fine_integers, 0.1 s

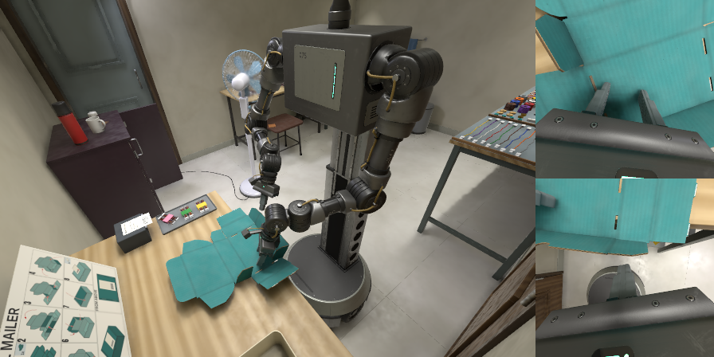R 323 -110 845, 39 11 -91, 30 -95 1, 0. L 459 79 817, 29 -19 -94, -54 -84 0, 50. Base. Camera 690 583 1584, -41 -69 -60, -83 56 -8
32267,-10971,84484,-29869,-4635,-6402,0,45923,7871,81742,28786,-8407,5165,5003,0,0,0

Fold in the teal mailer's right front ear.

33216,-11085,80723,-29964,-4582,-5588,0,45937,7854,81130,28792,-8378,5092,5019,-4,0,-2
